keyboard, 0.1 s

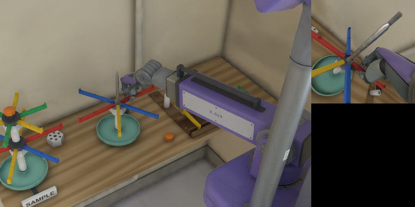R -59 1135 1310, 0 100 6, -58 -5 81, 7, tips 15 37 121, 24 59 122, 5 59 122, -8 29 64, -17 31 56. Base. Camera 1297, 2 66 75, 100 -3 0

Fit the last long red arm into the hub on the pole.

> x1 thumb 0 -5 2 index 0 3 1 middle 0 3 1 little -1 0 -1
